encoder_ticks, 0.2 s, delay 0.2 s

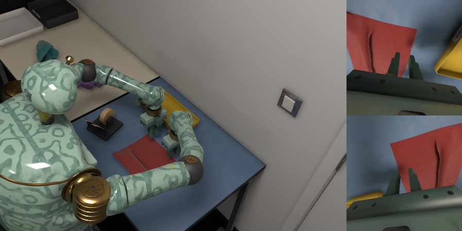R joints 90 16 -101 75 116 -86 -6, 529 -57 65, -7 9 -99, -100 -1 7, 22. L joints 85 21 -93 77 113 -91 -5, 528 76 65, -8 -12 -99, 100 2 -8, 22. Torso joints 288. Base. Camera -96 -734 1282, 46 51 -73, 78 -63 5
3071,2234,901,2903,3365,1068,1974,22,3017,2283,988,2930,3334,1015,1989,22,288,0,0,2048

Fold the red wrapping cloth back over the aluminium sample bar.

3062,2220,908,2863,3342,1080,1948,22,3009,2268,997,2890,3309,1030,1959,22,288,0,0,2048
